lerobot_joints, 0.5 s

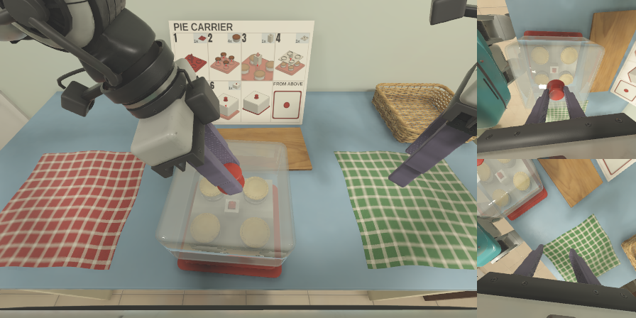R joints 138 64 -116 124 -64 94 11, 340 -276 1038, 0 0 -100, 70 -71 0, 67. L joints 111 38 -90 126 -71 67 5, 325 11 1027, 4 -40 -91, 100 9 0, 37. Torso joints 336. Base. Head 0 52. Camera 145 0 1298, 62 0 -79, 0 -100 0
{"right_j1.pos": 138.1, "right_j2.pos": 64.4, "right_j3.pos": -116.4, "right_j4.pos": 124.0, "right_j5.pos": -64.0, "right_j6.pos": 94.1, "right_j7.pos": 11.0, "right_grip.pos": 53, "left_j1.pos": 110.9, "left_j2.pos": 37.6, "left_j3.pos": -89.6, "left_j4.pos": 126.3, "left_j5.pos": -70.7, "left_j6.pos": 66.9, "left_j7.pos": 4.6, "left_grip.pos": 29, "t1.pos": 335.9, "forward.pos": 0.0, "left.pos": 0.0, "turn_left.pos": 0.0, "pan.pos": -0.1, "tilt.pos": 52.0}

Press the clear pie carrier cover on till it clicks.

{"right_j1.pos": 138.0, "right_j2.pos": 64.4, "right_j3.pos": -116.4, "right_j4.pos": 124.1, "right_j5.pos": -64.1, "right_j6.pos": 94.1, "right_j7.pos": 11.0, "right_grip.pos": 53, "left_j1.pos": 106.2, "left_j2.pos": 37.6, "left_j3.pos": -93.9, "left_j4.pos": 129.0, "left_j5.pos": -78.8, "left_j6.pos": 63.0, "left_j7.pos": 6.5, "left_grip.pos": 0, "t1.pos": 336.1, "forward.pos": 0.0, "left.pos": 0.0, "turn_left.pos": 0.0, "pan.pos": -0.2, "tilt.pos": 52.0}
